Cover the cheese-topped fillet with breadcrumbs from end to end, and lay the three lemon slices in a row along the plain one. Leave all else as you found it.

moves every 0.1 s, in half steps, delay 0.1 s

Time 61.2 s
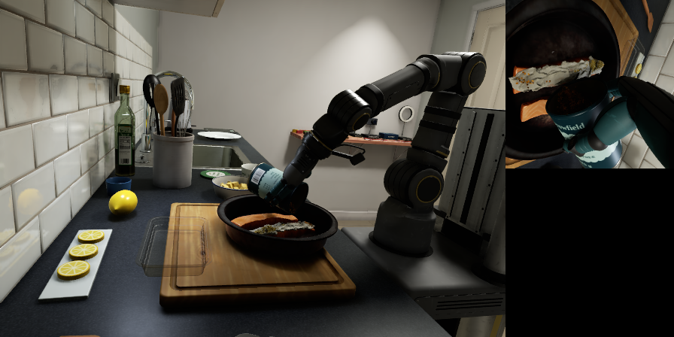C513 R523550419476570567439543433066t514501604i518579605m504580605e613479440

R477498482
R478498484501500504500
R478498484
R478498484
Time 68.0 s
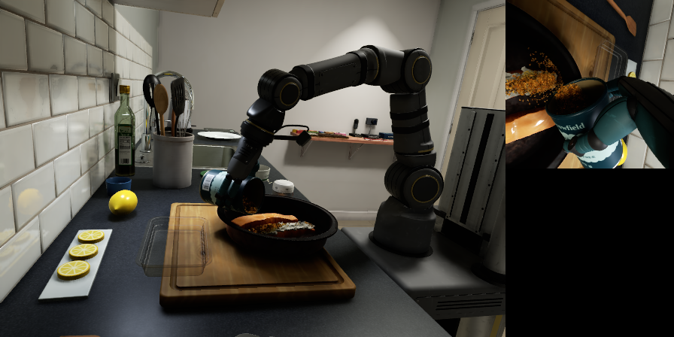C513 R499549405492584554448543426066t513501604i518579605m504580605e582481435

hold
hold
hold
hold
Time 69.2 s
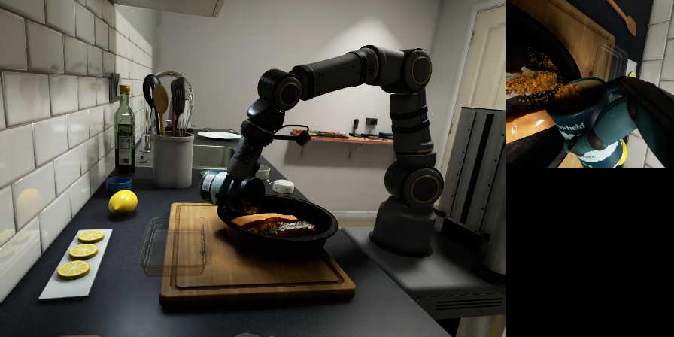C513 R499549405492584554448543426066t513501604i518579605m504580605e582481435

hold
hold
hold
hold
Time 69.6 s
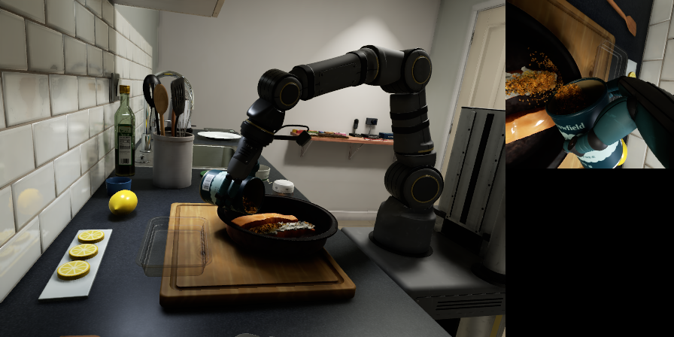C513 R499549405492584554448543426066t513501604i518579605m504580605e582481435

hold
hold
hold
hold
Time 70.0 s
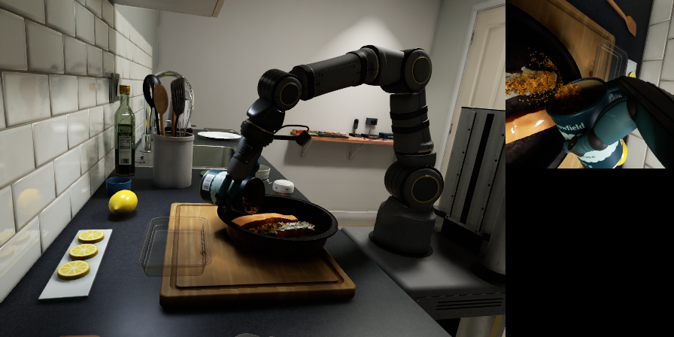C513 R499549405492584554448543426066t513501604i518579605m504580605e582481435

hold
hold
hold
R512500511503500501500
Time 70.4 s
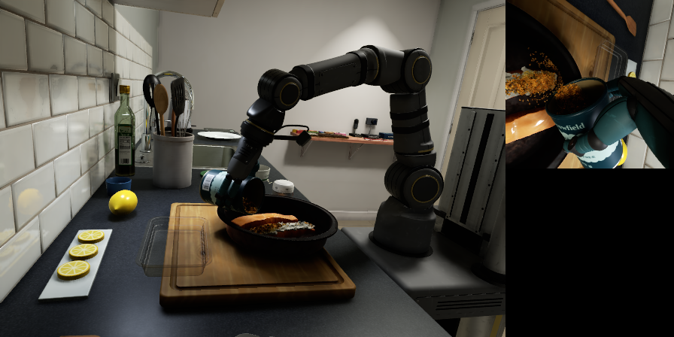C513 R499549405492584554448543426066t513501604i518579605m504580605e582481435

R530502522504500505500
R556502539507500508500
R580504552510500512500
R595506562511500515500
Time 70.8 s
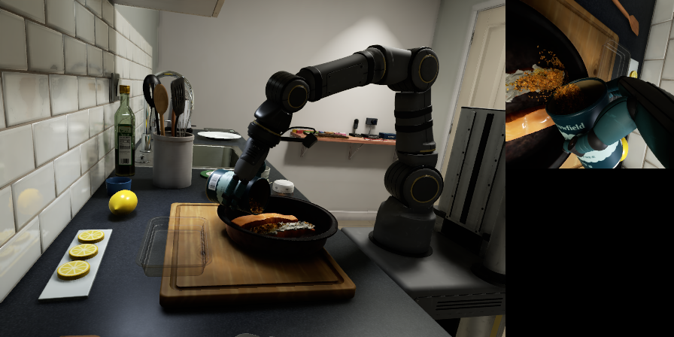C513 R503549408490583555447543427066t513501604i518579605m504580605e588480436

R603508566513498515500
R597508561514498517500
R586506554516500518500
R568504541516500518500
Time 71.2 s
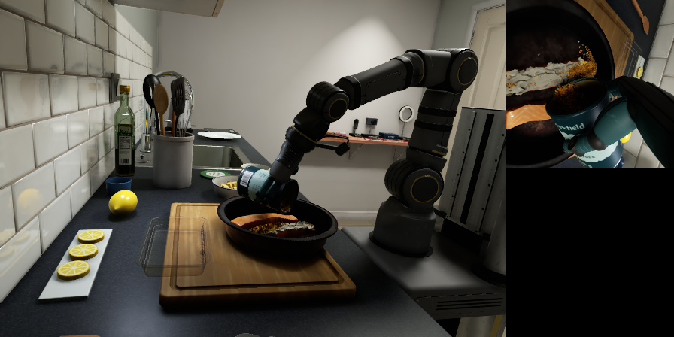C513 R520550419481577561444543429066t513501604i518579605m504580605e610478437

R549502529516500516500
R533500517511500513500
R520500510509502510500
hold
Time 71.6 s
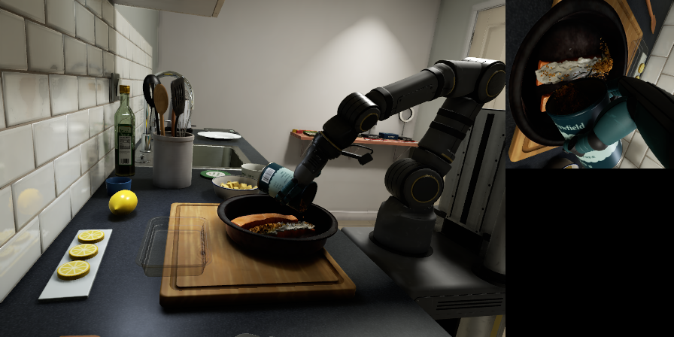C513 R529550425474569567440542433066t513501604i518579605m504580605e625482438

R503500503
hold
hold
hold
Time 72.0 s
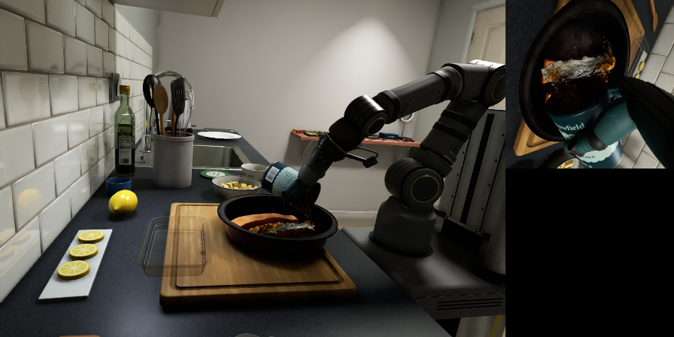C513 R531550425473567569438543434066t513501604i518579605m504580605e628483437

hold
hold
hold
hold
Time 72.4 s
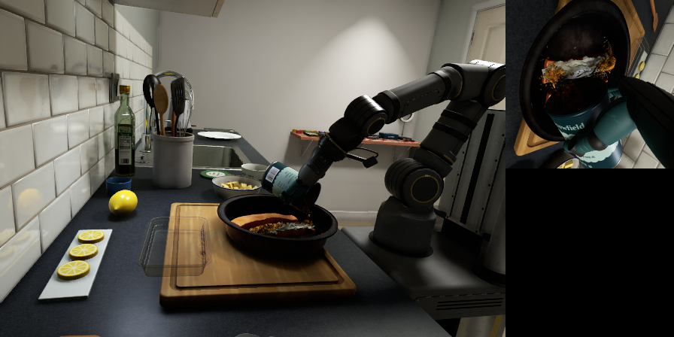C513 R531550425473567569438543434066t513501604i518579605m504580605e628483437

hold
hold
hold
hold
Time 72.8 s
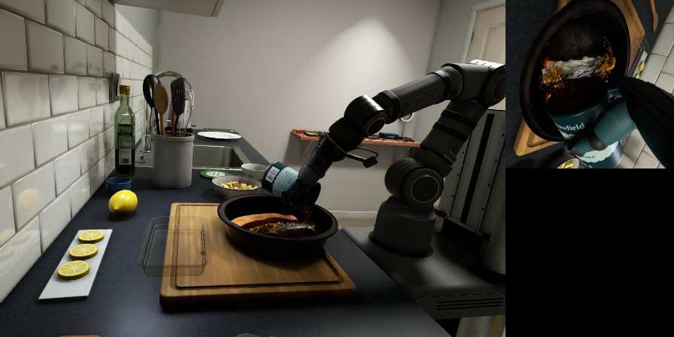C513 R531550425473567569438543434066t513501604i518579605m504580605e628483437

hold
R497500499501500502500
R499500496503500503500
R496500495
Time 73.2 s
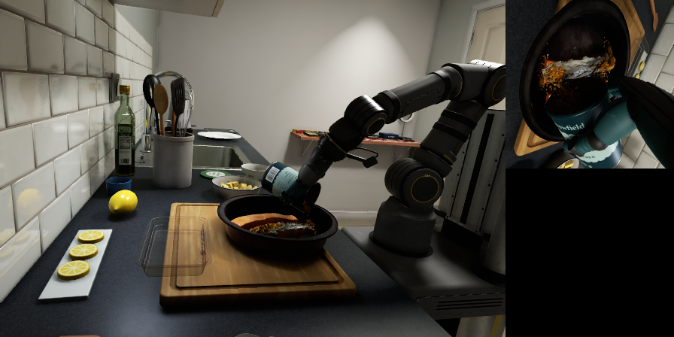C513 R531550425473567569438543434066t513501604i518579605m504580605e628483437

R494498495
R487498492503500501500
R482498489
R478498484
